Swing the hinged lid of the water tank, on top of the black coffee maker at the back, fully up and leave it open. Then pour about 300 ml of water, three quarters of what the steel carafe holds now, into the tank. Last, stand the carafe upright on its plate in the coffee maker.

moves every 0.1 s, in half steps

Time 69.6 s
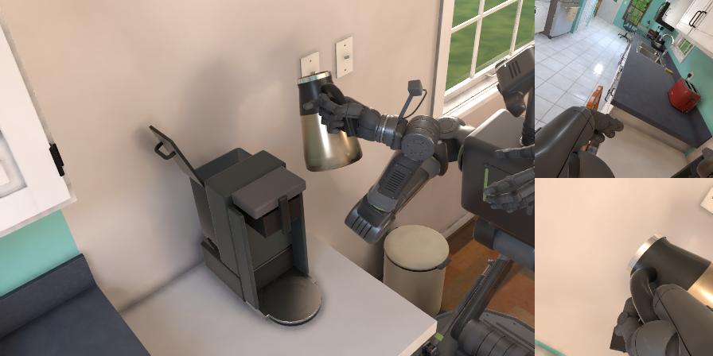C536 R505635487404484477476503597000t533581589i520566627m505541564r491537560l482521574e538718492 L588655447420543542543492590096t515512623i521394624m504394625r487393622l472396602e653670384

R431436538481494485500e480422503
R423446534479492483500e488430501
R420456531477490483500e493436501
R420464527477490483500e491436507
R422472523477488483500t499503497m501499501r499501497e487440515
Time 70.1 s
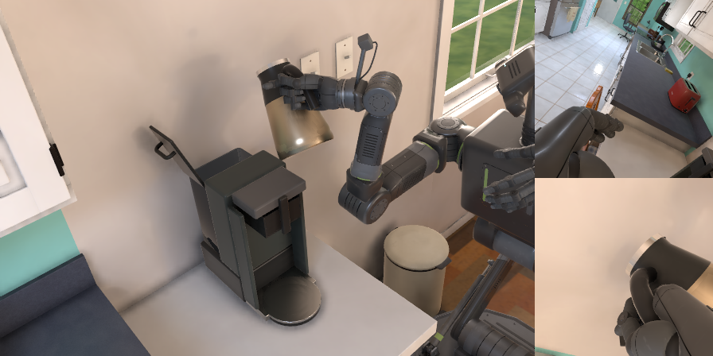C536 R487625493404490473472526592000t533581589i520566627m505541564r491537560l481521574e534701492 L588655447420543542543492590096t515512623i521394624m504394625r487393622l472396602e653670384

R425480520477488483500t496505492r498503496e491444512
R432488520478490482500m502498501e495450509
R437492516478490482500t496504492r498503494e496454511
R444496516479492483500m501499498r499502493e496454511
R449500516481492482500m500501497r500502492e499458508
